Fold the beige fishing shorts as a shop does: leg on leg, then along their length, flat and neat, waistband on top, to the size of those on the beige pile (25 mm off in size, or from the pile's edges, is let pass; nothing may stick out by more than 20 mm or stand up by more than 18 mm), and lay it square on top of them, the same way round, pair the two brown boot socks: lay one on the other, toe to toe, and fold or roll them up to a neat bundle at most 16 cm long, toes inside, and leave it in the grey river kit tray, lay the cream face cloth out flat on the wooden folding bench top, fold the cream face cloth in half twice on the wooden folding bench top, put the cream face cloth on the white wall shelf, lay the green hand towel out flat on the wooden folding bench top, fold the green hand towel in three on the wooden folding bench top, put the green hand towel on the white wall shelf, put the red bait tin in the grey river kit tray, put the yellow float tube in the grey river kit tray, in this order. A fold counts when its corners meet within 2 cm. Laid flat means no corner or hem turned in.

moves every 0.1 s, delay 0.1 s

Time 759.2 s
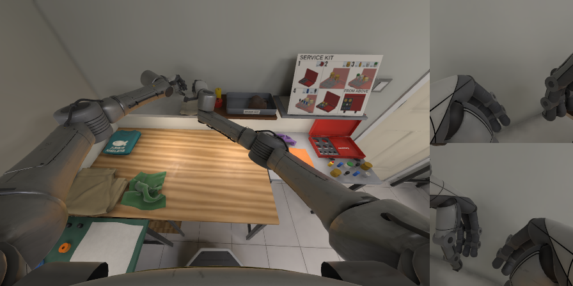C548 R472605440467575558503440580025t515530634i525571636m506571635r489572631e544591323 L453607452537588531491536407024t515469634i524429636m507429635r489428632e409565327 E500548

hold
hold
R501498498
hold
R501499499 L503499496
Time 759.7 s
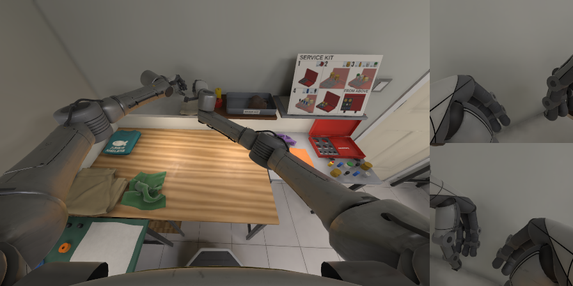C548 R472605440467575558503440580025t515530634i525571636m506571635r489572631e545591323 L453607452537588531491536407024t515469634i524429636m507429635r489428632e409565327 E500548

R501500500 L504501497
R501500501 L505503497
R501501502 L506505497
R500503502 L506507497
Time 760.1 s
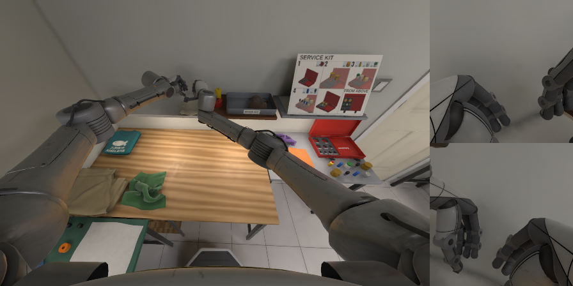C548 R472606441467575558503440580025t515530634i525571636m506571635r489572631e544590323 L454609452537588531491536407024t515469634i524429636m507429635r489428632e410565327 E500548

R500503502 L506507497
R500503501 L505507497
R501503500 L504507497
R502504499 L504508497
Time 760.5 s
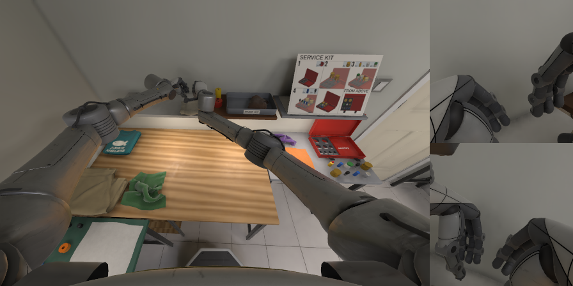C548 R471608443467575557503440580025t515530634i525571636m506571635r489572631e541589323 L456612453537588531492536407024t515469634i524429636m507429635r489428632e412567328 E500548

R502505499 L504508496
R501505498 L503507496500499500500
R501505497 L502507496
R501505497 L501506495
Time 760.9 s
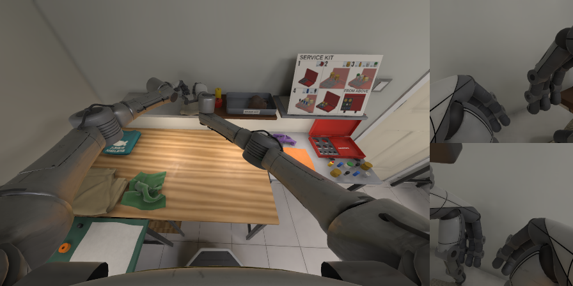C548 R471611443467575558503440580025t515530634i525571636m506571635r489572631e539590322 L456617453537588531492536407024t515469634i524429636m507429635r489428632e415570328 E500548

R502504497 L501504495
R503501497 L502502496
hold
Lt500501500
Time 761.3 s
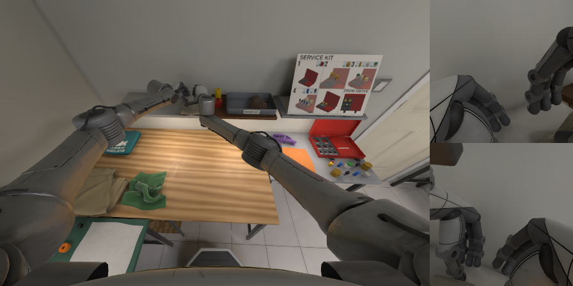C548 R471613443467575558503440580025t515530634i525571636m506571635r489572631e538590322 L456618453537588531492536407024t515469634i524429636m507429635r489428632e416571328 E500548

R502498498
hold
Lt500502501
hold
hold
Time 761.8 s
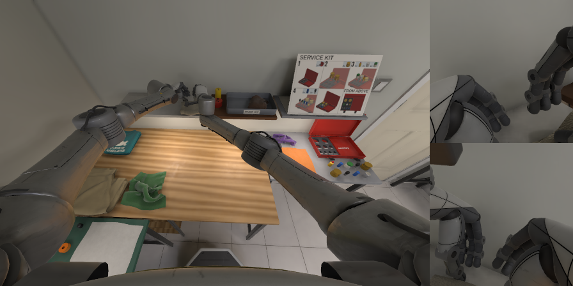C548 R471613443467575558503440580025t515530634i525571636m506571635r489572631e538590322 L456618453537588531492536407024t515469634i524429636m507429635r489428632e416570328 E500548

R502497497
hold
R502498497 Lt500502500
hold
Lt500503500
hold
R502499497 L502499495
R502500497 L502499494
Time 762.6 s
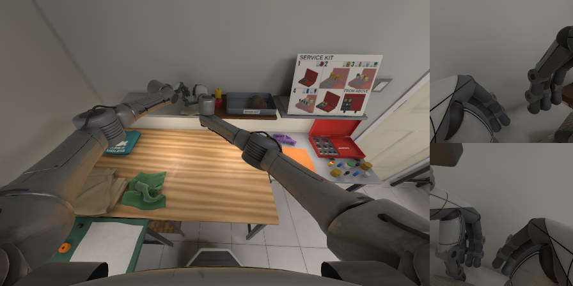C548 R471613443467575558503440580025t515530634i525571636m506571635r489572631e538590322 L456618453537588531492536407024t515470634i524429636m507429635r489428632e416570328 E500548

R502500497
R503500497 L501500494
R503500497 Lt499503501
R503501497
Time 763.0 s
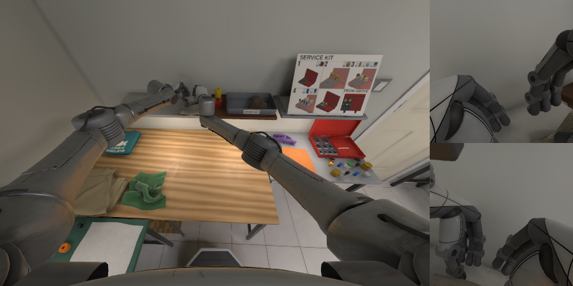C548 R471614443467575558503440580024t515531634i525571636m506571635r489572631e538591321 L456618453537588531492536407024t515469634i524429636m507429635r489428632e415571328 E500548

hold
R503501498
R504500498
R505499498t500498501
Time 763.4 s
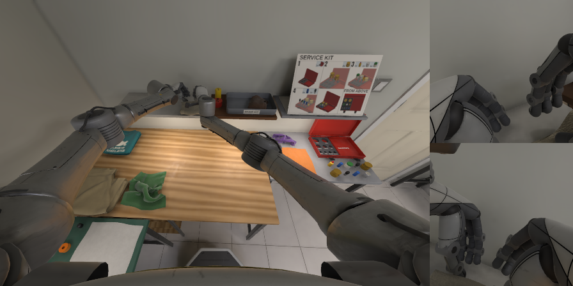C548 R471615443467575558503440580024t515531634i525571636m506571635r489572631e538591321 L456618453537588531492536407024t515469634i524429636m507429635r489428632e415571328 E500548

R506498498 Lt499504501
R506499498
R506499498
R505499498
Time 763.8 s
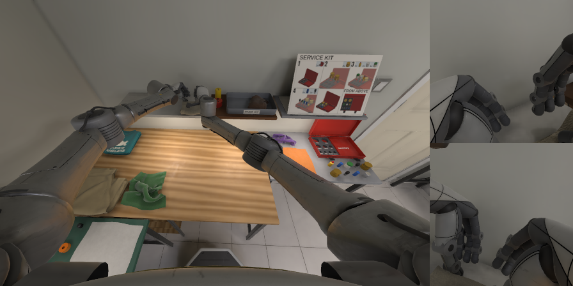C548 R473615443467575558504440580024t515531634i525571636m506571635r489572631e539591322 L456618453537588531492536407024t515469634i524429636m507429635r489428632e415571328 E500548

R505498499t499497500
R505498499 Lt499505500
R506498498
R506499498t499497500
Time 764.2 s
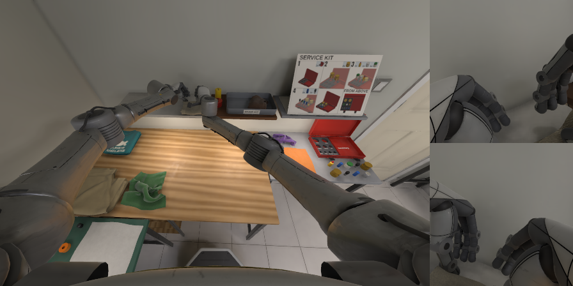C548 R474615444467575558504440580024t515531634i525571636m506571635r489572631e540591322 L456618453537588531492536407024t515469634i524429636m507429635r489428632e415571328 E500548

R505499498
R505498498t499496501
R506498498
R506498499
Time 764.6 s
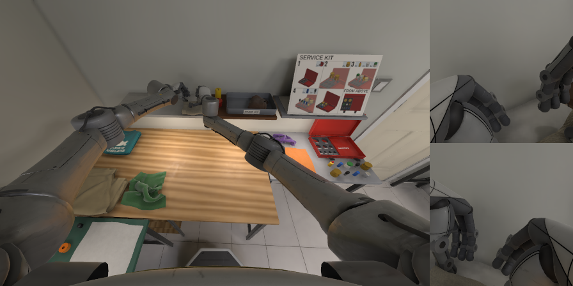C548 R476615444467575558504440580025t515530634i525571636m506571635r489572631e542592322 L456618453537588531492536407025t515470634i524429636m507429635r489428632e415571328 E500548

R506499499
R506499499 Lt499503501
R506499498
R505498498
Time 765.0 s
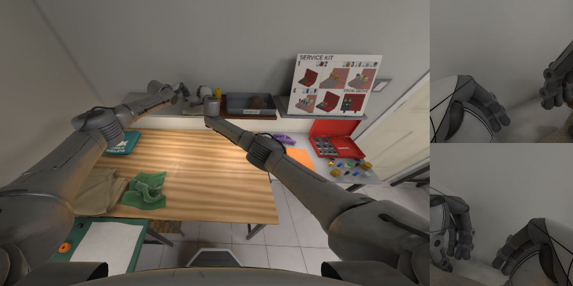C548 R477615444467575558504440580025t515530634i525571636m506571635r489572631e543592322 L456618453537588531492536407025t515470634i524429636m507429635r489428632e415571328 E500548

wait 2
R502499498
hold
R502498498
R502495498
